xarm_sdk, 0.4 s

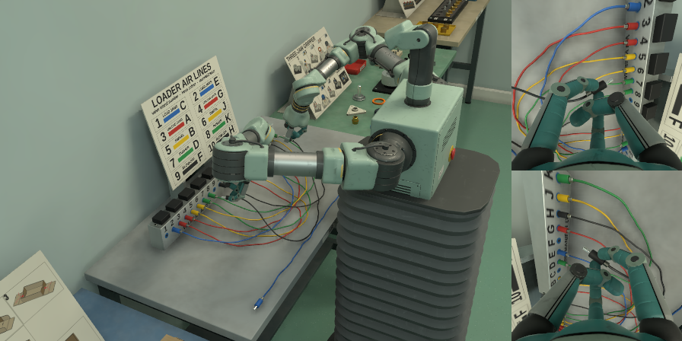R 522 -227 123, 35 -13 -93, -87 32 -38, 19, tips 0 28 102, 12 4 144, -11 3 144. L 520 180 125, 35 20 -92, 82 42 40, 18, tips 0 -27 100, 8 -1 142, -15 -5 145. Base. Camera -312 1406 1160, 43 -72 -54, -87 -49 -5
right.set_servo_cartesian([522.4, -226.9, 123.1, -157.9, -0.2, -110.3])
right.set_gripper_position(115)
right.move_thumb(0.0, 28.4, 101.8)
right.move_index(12.1, 3.5, 144.2)
right.move_middle(-11.3, 3.3, 144.0)
left.set_servo_cartesian([519.8, 180.4, 125.0, 156.5, -1.0, 117.5])
left.set_gripper_position(108)
left.move_thumb(0.0, -27.3, 99.8)
left.move_index(8.4, -0.6, 142.1)
left.move_middle(-14.6, -4.7, 144.9)
base.move(0.0, 0.0, 0.0)

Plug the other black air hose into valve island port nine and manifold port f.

right.set_servo_cartesian([597.8, -205.0, 70.1, -158.1, 0.0, -92.0])
right.set_gripper_position(26)
right.move_thumb(0.0, 28.5, 102.2)
right.move_index(-3.8, 1.7, 136.4)
right.move_middle(3.9, 2.4, 136.3)
left.set_servo_cartesian([593.6, 81.7, 71.3, 156.9, -0.4, 101.4])
left.set_gripper_position(18)
left.move_thumb(0.0, -27.8, 99.8)
left.move_index(-4.5, 0.8, 133.9)
left.move_middle(-3.3, -2.1, 140.6)
